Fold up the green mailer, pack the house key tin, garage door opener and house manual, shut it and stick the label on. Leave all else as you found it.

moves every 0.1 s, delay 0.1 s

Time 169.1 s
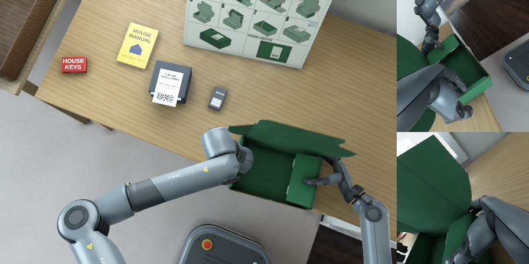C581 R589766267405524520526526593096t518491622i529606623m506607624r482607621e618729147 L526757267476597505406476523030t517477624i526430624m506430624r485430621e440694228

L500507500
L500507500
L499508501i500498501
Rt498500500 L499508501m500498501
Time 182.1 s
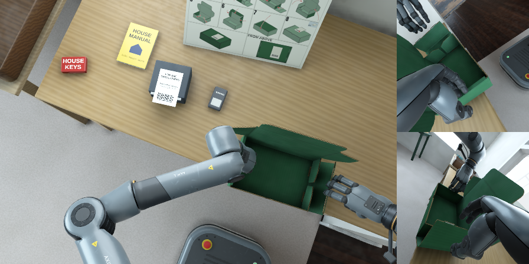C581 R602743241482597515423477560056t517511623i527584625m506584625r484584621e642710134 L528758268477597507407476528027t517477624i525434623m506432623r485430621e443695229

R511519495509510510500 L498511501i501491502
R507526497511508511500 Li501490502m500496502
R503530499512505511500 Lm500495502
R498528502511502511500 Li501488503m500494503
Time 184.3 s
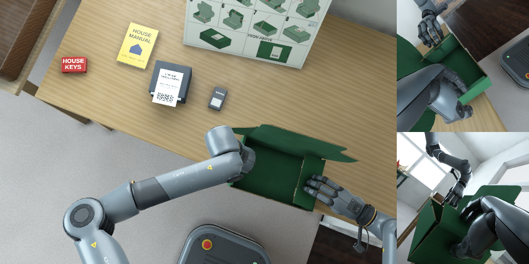C581 R589761246440569540442428537058t517509623i527584625m506584625r484584621e621728137 L527757268477597507407476529029t517477624i525432624m506430625r485430621e442695229

Ri500501500
Rt501506500i500498500m500498500 Li502479502
Rt501515498i500493499m500496499 Lm500494503
R499503504499499500500t501513498i500494499r500495500 Li502479502
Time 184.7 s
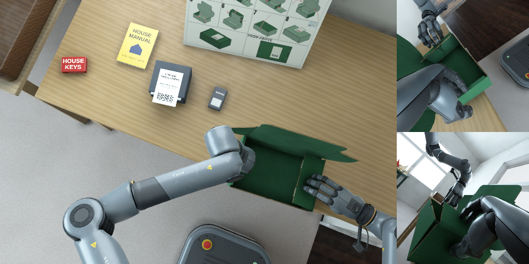C581 R589762246440569540442428537057t517510624i527584625m506583624r484584621e621728137 L527757268477597507407476529030t517477624i526431624m506429624r485430621e442695229

R495503507498497498500t500506499m500497500r501494500 Li502478501
R492503509496496495500t500503500i500497500m500495501r501490500 Li502478501
R492504509494495490500
R492505509492494487500t500505500m500497500e517487514 Li502477501m500494502
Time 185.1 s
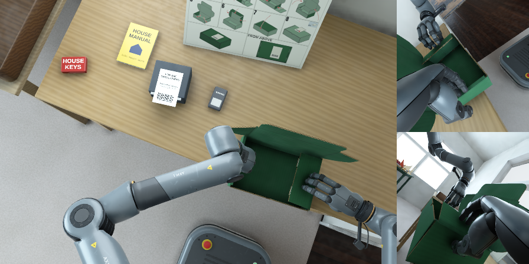C581 R588762247441573536438431537045t517517623i526578624m506579624r485578621e622727139 L528757268477597508407476529030t517477624i525431624m506430625r485430621e442695229

R491506509492493486500t500505500 L500513500
R491508509492493485500t500504500i500501500
R492508508492494485500t500503500m500501500 Li502476501
R492509507493494485500t499503500i500502500
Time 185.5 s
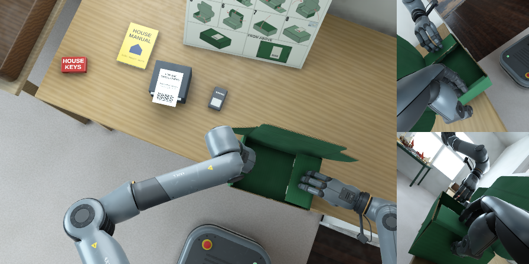C581 R586763249456587522421451537046t518514623i526577625m506576624r485573621e629722146 L528757268477597508407475529029t517477624i525431624m506430625r485430621e442695229

R492509507493494485500m500502500
R493509506493494485500t499504500 Li502476501
R494510506494495485500i500501500
R495511505494495485500 Li502476501
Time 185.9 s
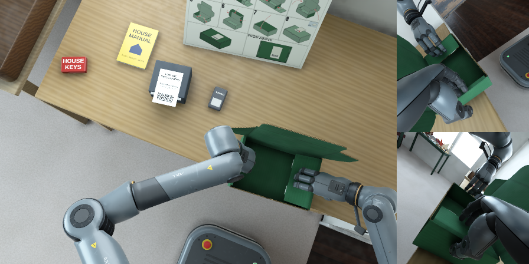C581 R585765250477597509409475534051t517510623i526578625m506578624r485573621e632717154 L527757268477597508407476529030t517477624i526431624m506429625r485430621e442695229

R497511504495496486500
R498512503496497489500 Lm500495502
R500514502497498493500t500506500 Li502476501
R501513501 Lm500496501
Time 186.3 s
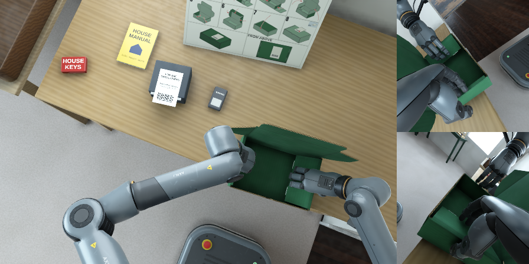C581 R584769251498600501404498529052t517510623i526579625m506578624r485573621e632715162 L527757268477597508407476529030t517477624i526430625m506429625r485430621e442695229

R501509501499500499500 Li502475501
hold
Rt500504500
L501513499m500497501
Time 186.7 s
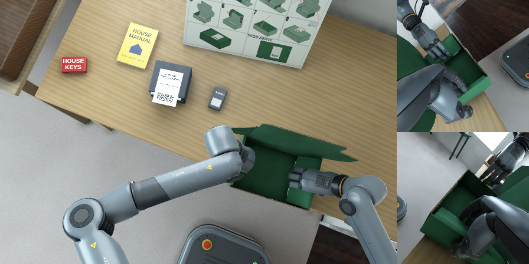C581 R585771251500600501404500529051t516511624i526579625m506578624r485574621e631715162 L527757268477597507407476529031t517477624i526430625m506428625r485430621e442695229

Rt501512499i500496500m500497500r500499500
Rt501520498i499492499m500495500r500498500 Lm500498501
Rt501520497
R500504502t502521497i500493499m500494499r500497500
Rt502521497m500494499 Lm500498501
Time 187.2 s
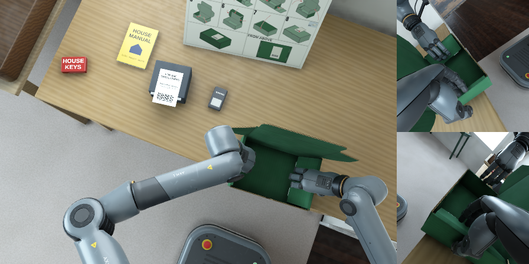C581 R586771250500600501404500529041t516516623i526573624m506575624r485572621e632715162 L528757268477597507407476529030t517477624i526431625m506429625r485430621e442695229

R499503503i500494499r500498499 L500513500
R499503503t502521496
R500504503t502521496m500497499 Li502474500
R500504503t502525495i499492499m500493499r500499500 Li503473500m500498500
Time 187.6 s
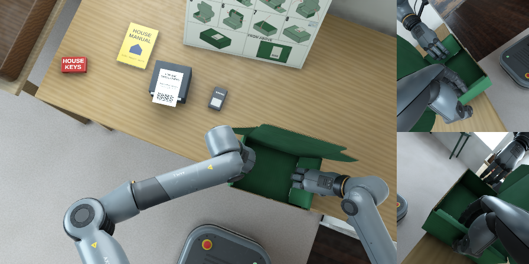C581 R586771250500600501404500529035t517519623i526570624m506572624r485570620e632715162 L528757268477597507407476529030t517477624i526431625m506429625r485430621e442695229

R500503503t501524494i499491498m500493498
R500503503t501524493i499491498m500493498r500498500
R500503503500499501500t501526493i499491498m500494499
R500503503t501525492r500498500 Lm500499501
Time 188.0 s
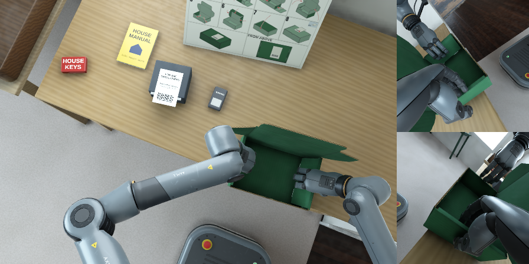C581 R588771250500600500404500529024t517525623i525565623m506566622r486568620e632714162 L527757268477597507407476529030t517477624i526431624m506429624r485430621e442695229

R500502503t501525492i499492498m500495499r500498500
R499502503t502525492i499491498m500494499r500498500
R499502503t502525491i499490497m500493498r500498500 Li503473501
R500502503t502527491i499489497m500492498r500498500
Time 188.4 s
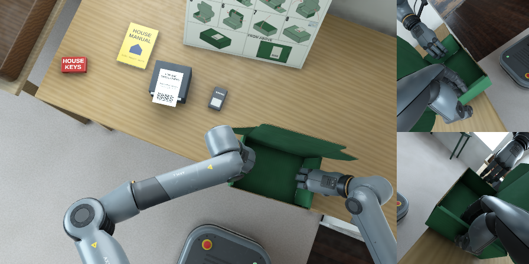C581 R589771250500600501404500529017t517529622i525563623m506564623r486566620e632714161 L527757268477597507407476529030t517477624i526431624m506429625r485430621e442695229

R501502502t503527490i499488496r500498500 Li503472500
R502502502t503528489m500492497r500498500
R503503503t503528488i499486495m500491496r500497499
R504503503t503529488m500490496r500497499 L501513499m500500499
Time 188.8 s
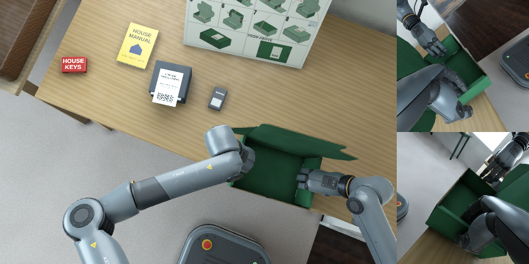C581 R589771250500600501404499529016t517531622i525563624m506564624r486564620e633714161 L527757268477597507407476529031t517477624i526430624m506429625r485430621e442695229

R504503502t503531487i499483494m500488496r500497499 Lm500501500
R504503502t503530488i499484494
R504503502t502526490i499486495m500489496r500498500 Li502474501m500501500
R504503501t503529488i499483494m500488495r500497499
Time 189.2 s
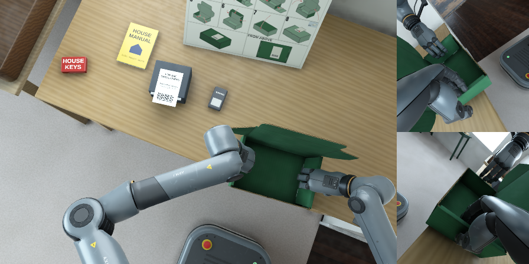C581 R590771250499600501404499528015t516532622i525563624m506564624r486564620e633714161 L527757268477597507407476528031t517477624i526429624m506430625r485430621e442695229

R504503501t504533485i499481493m500486494r500496499
Rt504534484r500495499 Li502475500
Ri498480492
hold
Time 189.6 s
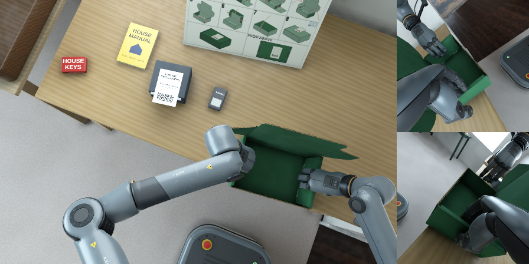C581 R590771250499600501404499528015t516532622i525563624m506564624r486564620e633714161 L527757268477597507407476529031t517477624i526429625m506430625r485430621e442695229

Rr500495498 Li502476500
hold
R504503501500500503500
R506503501503500510500
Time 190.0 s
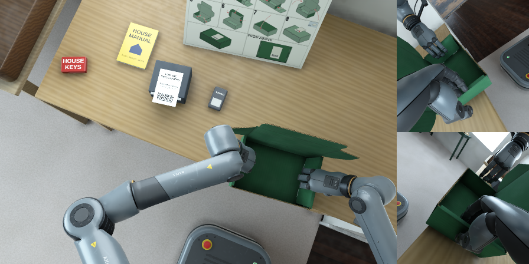C581 R591771250498600501404498528014t516532622i525563624m506564624r486564620e633714161 L528757268477597507407476529030t517477624i526429625m506430625r485430621e442695229

R508504500505500516500
R509504499505500518500 Li502477500
R508504500505500518500t504529486m500487494r500495498
R506503501505500517500t504527487i499482493m500487495r500497500 L499513499
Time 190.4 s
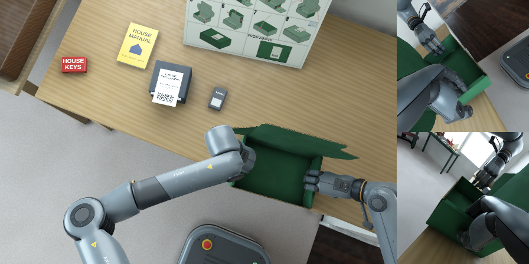C581 R593772250476597507407475527003t516540620i525559623m506560623r486562620e632716158 L528757268477597507407476529030t517477624i526429624m506430625r485430621e443695229

R505502501504501513500 L498513499i502477501
R504502500
R502503501499500498500i498481492m500485493r500494498
R500504502497500490500
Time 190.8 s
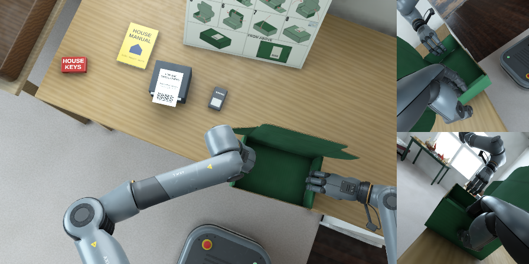C581 R593772250462592512412460526003t516541620i525560624m506561624r486564621e630718156 L528757268478597507407476529031t517477624i526428624m506430625r485430621e442695229

R498506503495500486500 Li502479502
R497509503495500484500 Li502480502
R497511503494501483500
R497512503494501483500 Li502480501
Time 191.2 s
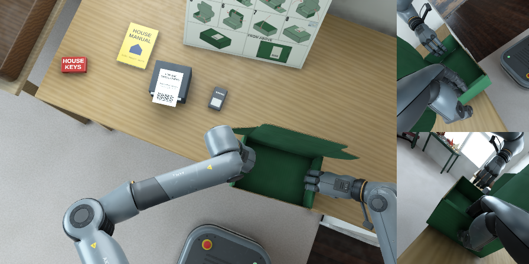C581 R593772250482598506406481527003t516540620i525559624m506560624r486562620e632716158 L528757268478597508407476528031t517477624i526428626m506430625r485430621e442695229

R497513503493500482500 Li502481500
R497514503493500481500t506530484m500490496
R498515503494501484500
hold
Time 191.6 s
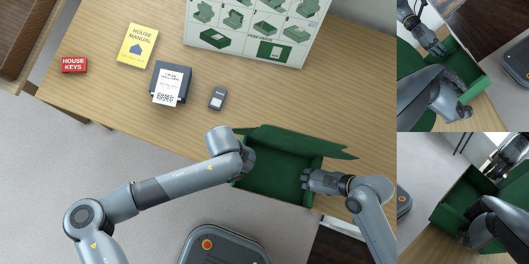C581 R592772250511599498405511528003t516538621i524557623m506558622r486559619e633712164 L528757268478597508407476528031t517477624i526428625m506430625r485430621e443695229

R501515501498500497500 Li502482501
R501515501498500499500
Li502483501
hold
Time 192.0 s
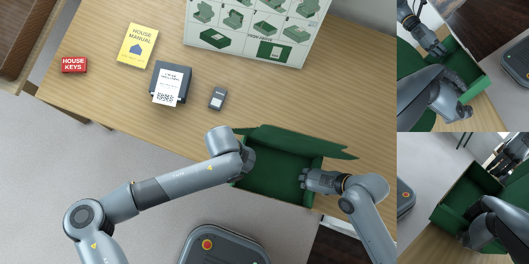C581 R592772250513599498405513528003t516537622i524556622m506558622r486559619e633712164 L528757268478597508407476528031t517477624i526428625m506430625r485430621e442695229

hold
R502513501 L499507499t500505500i502478500m500495500r500495500
R502512501 L498499499t500510500i503471498m500489500r499489500
R501510501 L498489499t500515500i503466495m500485500r499486500
R502509501 L498481500500499500500t500517500i502483497m500483500r499484500
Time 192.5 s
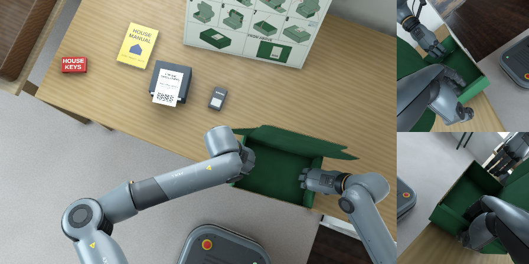C581 R592772250513599497405513528003t516537622i524557622m506558622r486559619e633712164 L527756267477597507407476529052t517483624i528406625m506423625r485423621e442694229

R502508501 L499485504501494498500t500513500i500503501m500488500r499487500
L500495508501488496500t500508500i499511503m500493500
R501508504 L501500511501484494500i499510502
R501508507499502499500 L502501511501483494500
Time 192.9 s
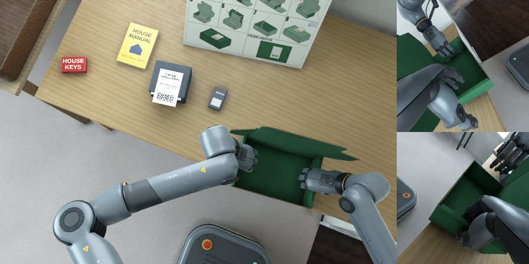C581 R592772250513599497405513528003t516537622i524557623m506558622r486559619e633712164 L526750269480598506404479517076t516498624i528405625m506408625r483408621e438692228

R501508510499503500500 L503502511501483494500
R501508511499503500500 L502501510501484493500
R500508512499504500500 L502501510501484493500
R500508513500504499500 L501502510501483494500
